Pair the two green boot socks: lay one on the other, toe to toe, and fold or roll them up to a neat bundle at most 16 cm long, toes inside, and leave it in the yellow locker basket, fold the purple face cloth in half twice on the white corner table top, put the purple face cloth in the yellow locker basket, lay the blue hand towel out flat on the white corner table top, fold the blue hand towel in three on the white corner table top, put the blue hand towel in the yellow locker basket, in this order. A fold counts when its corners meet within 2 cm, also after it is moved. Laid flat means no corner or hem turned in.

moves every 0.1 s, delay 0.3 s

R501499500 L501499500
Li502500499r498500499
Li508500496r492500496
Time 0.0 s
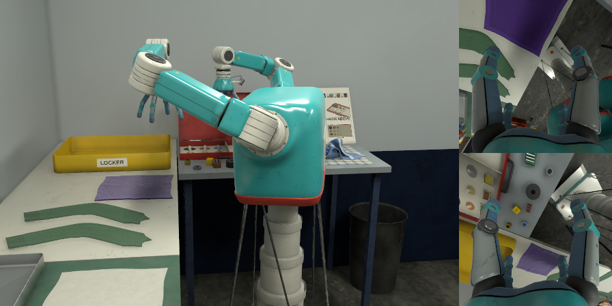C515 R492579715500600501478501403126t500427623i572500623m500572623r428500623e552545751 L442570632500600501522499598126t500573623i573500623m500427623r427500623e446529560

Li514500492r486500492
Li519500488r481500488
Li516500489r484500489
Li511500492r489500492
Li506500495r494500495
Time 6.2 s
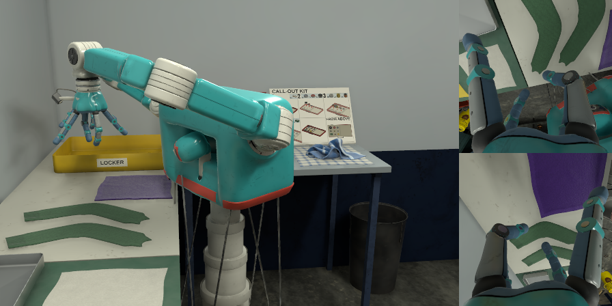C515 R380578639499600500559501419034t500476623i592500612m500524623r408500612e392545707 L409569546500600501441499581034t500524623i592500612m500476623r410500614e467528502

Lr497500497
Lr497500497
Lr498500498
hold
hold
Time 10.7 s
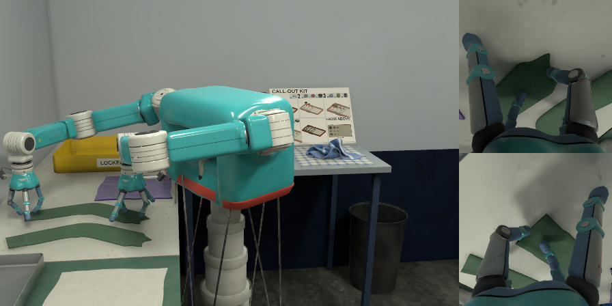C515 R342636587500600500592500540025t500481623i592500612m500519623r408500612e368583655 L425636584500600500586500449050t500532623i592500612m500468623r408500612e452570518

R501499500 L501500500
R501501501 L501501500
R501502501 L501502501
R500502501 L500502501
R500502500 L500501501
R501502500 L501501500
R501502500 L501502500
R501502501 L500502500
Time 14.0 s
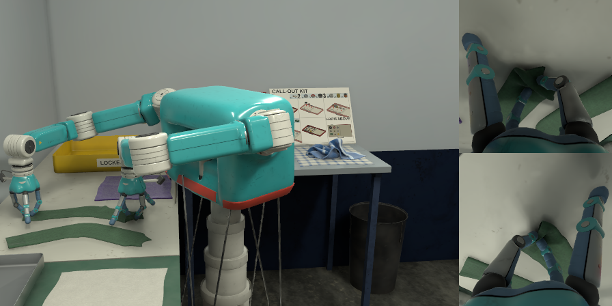C515 R341638587499600499592501540001t500496625i592500612m500511623r408500612e369584654 L425638584499600500586501449015t500511623i592500612m500482622r408500612e452571518

R500502501i494500504r505500504 Lt500495500m500504500
Ri497500502r506500504 Lt500495500m500504500
Ri498500501r506500504 L501502500t500495500m500504500
R500503501i496500503r506500504 Lt500495500m500499501
Ri495500503r506500503 Lt500488492i503500498m500516491r497500498
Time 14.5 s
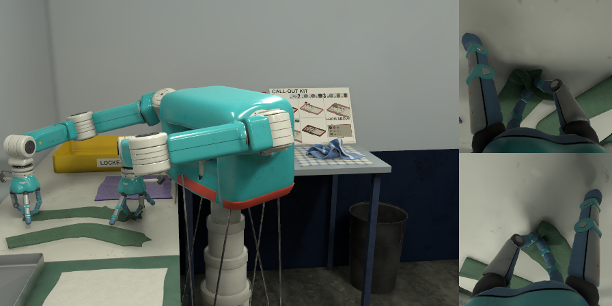C515 R342638587500600499592500540000t500497623i587500616m500509622r411500614e369584654 L425638584499600500586501449005t500505623i592500612m500487623r408500612e452571518

Rr505500503 L501502500t500477482i501500500m500532477r499500500
Ri499500500m500461463 Lt500471472i497500502m500541462r503500502
Ri499500500r504500502 Li494500505r506500504
Ri498500501r503500501 Li494500505m500540463r506500504
Ri496500502r502500501 Lr503500502
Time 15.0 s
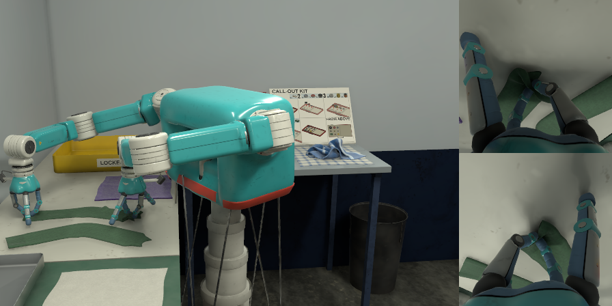C515 R342638587500600499592500540000t500497623i582500619m500509622r420500620e369584654 L425638584499600500586501449001t500501623i594500611m500487623r406500611e452571518

Ri496500502r502500501 Li497500502
R501502501 L501500499r499500499
R501497501i498500501 L501496499
R501492500i498500501 L501491498i498500501
R501484498 L501484497
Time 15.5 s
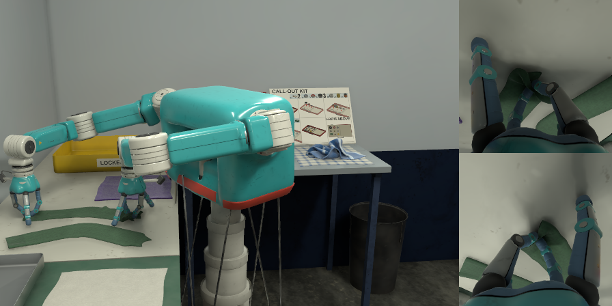C515 R342638587500600499592500540000t500497623i578500621m500509622r423500621e369584654 L425638584499600500586501449000t500501623i586500617m500488623r417500619e452571518

R501479497501501500500 L502480496i498500501
R501481497 L502482496500501499500i497500501
R501487498 L501487497i497500502
R501493499i499500500 L501493499i497500502
Li496500502
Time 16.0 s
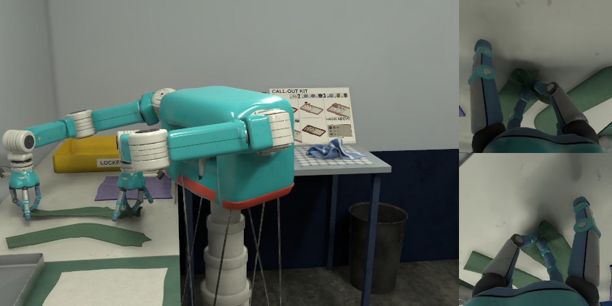C515 R342633586500600500592500540000t500497623i576500622m500509622r424500622e368581654 L425633583500600500586500449000t500501623i583500618m500488623r419500620e452568516

Li499500500
hold
R501497500 L501498501i499500500
R502492499 L502492500i497500501
R503484498500499500500 L502484499499499500500
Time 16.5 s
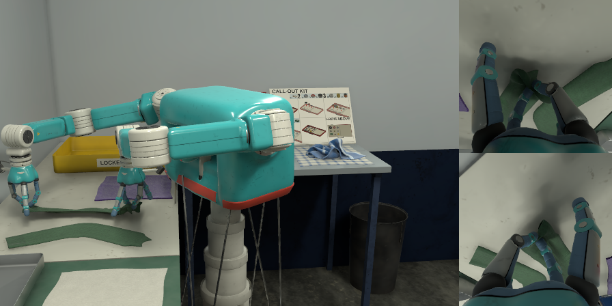C515 R342630585500600501592500539000t500497623i575500622m500509622r424500622e368580653 L425630582501600500586500449000t500501623i578500621m500488623r419500620e452566515

R505472495 L503472498
R508461493500498500500 L504462497500498501500
R510455492 L505457496
R511455490499498500500e498477492 L506457495500498500500
R512466485499496500500e499477489 L508467493500496500500
